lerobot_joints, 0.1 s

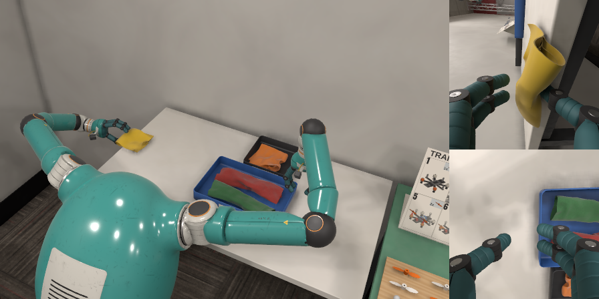R joints 120 114 -64 108 113 -109 -62, 396 -437 187, -1 0 -100, 1 100 0, 32, tips 0 -25 145, 12 24 147, -12 24 147. L joints 80 88 -83 66 18 83 56, 541 354 24, 21 -98 -7, -1 7 -100, 36, tips 0 27 145, 12 -26 147, -12 -26 146. Torso joints 320. Base. Camera -632 -590 1163, 71 29 -64, 42 -91 5
{"right_j1.pos": 120.1, "right_j2.pos": 114.0, "right_j3.pos": -63.6, "right_j4.pos": 108.2, "right_j5.pos": 113.2, "right_j6.pos": -108.9, "right_j7.pos": -62.1, "right_grip.pos": 25, "right_thumb_x.pos": 0.0, "right_thumb_y.pos": -25.0, "right_thumb_z.pos": 145.4, "right_index_x.pos": 11.5, "right_index_y.pos": 23.6, "right_index_z.pos": 146.9, "right_middle_x.pos": -11.5, "right_middle_y.pos": 23.6, "right_middle_z.pos": 146.8, "left_j1.pos": 79.6, "left_j2.pos": 87.9, "left_j3.pos": -82.6, "left_j4.pos": 66.2, "left_j5.pos": 18.3, "left_j6.pos": 83.2, "left_j7.pos": 56.2, "left_grip.pos": 28, "left_thumb_x.pos": 0.0, "left_thumb_y.pos": 27.3, "left_thumb_z.pos": 145.1, "left_index_x.pos": 11.5, "left_index_y.pos": -25.7, "left_index_z.pos": 146.7, "left_middle_x.pos": -11.5, "left_middle_y.pos": -25.7, "left_middle_z.pos": 146.4, "t1.pos": 320.1, "forward.pos": 0.0, "left.pos": 0.0, "turn_left.pos": 0.0}

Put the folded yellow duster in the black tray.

{"right_j1.pos": 120.1, "right_j2.pos": 114.0, "right_j3.pos": -63.6, "right_j4.pos": 108.2, "right_j5.pos": 113.2, "right_j6.pos": -108.9, "right_j7.pos": -62.1, "right_grip.pos": 25, "right_thumb_x.pos": 0.0, "right_thumb_y.pos": -24.9, "right_thumb_z.pos": 145.5, "right_index_x.pos": 11.5, "right_index_y.pos": 23.5, "right_index_z.pos": 146.9, "right_middle_x.pos": -11.5, "right_middle_y.pos": 23.5, "right_middle_z.pos": 146.9, "left_j1.pos": 79.3, "left_j2.pos": 87.5, "left_j3.pos": -82.6, "left_j4.pos": 65.9, "left_j5.pos": 18.3, "left_j6.pos": 83.3, "left_j7.pos": 56.0, "left_grip.pos": 22, "left_thumb_x.pos": 0.0, "left_thumb_y.pos": 23.3, "left_thumb_z.pos": 145.1, "left_index_x.pos": 11.5, "left_index_y.pos": -20.7, "left_index_z.pos": 146.7, "left_middle_x.pos": -11.5, "left_middle_y.pos": -20.7, "left_middle_z.pos": 146.4, "t1.pos": 320.1, "forward.pos": 0.0, "left.pos": 0.1, "turn_left.pos": 0.0}
